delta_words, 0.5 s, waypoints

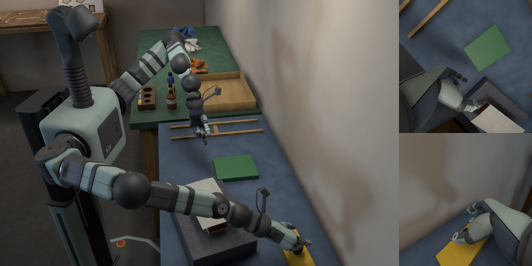R 260 785 618, 69 57 44, 54 -1 -84, 34, tips 13 8 105, 12 71 105, 5 37 62, -8 34 55. L 3 690 969, 32 51 -80, 19 -86 -47, 34, tips 13 -7 105, 12 -71 106, 6 -36 63, -8 -34 55. Base. Camera 874, -2 57 82, 100 3 0

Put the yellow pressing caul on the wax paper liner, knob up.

R right 5 down 4 cw 1 tipleft 1 close 1t500500500i500500500m500500499r500500500 L right 13 up 17 away 27 tipaway 0 close 1t500499500i500500499m500500500r500500500 B500500500
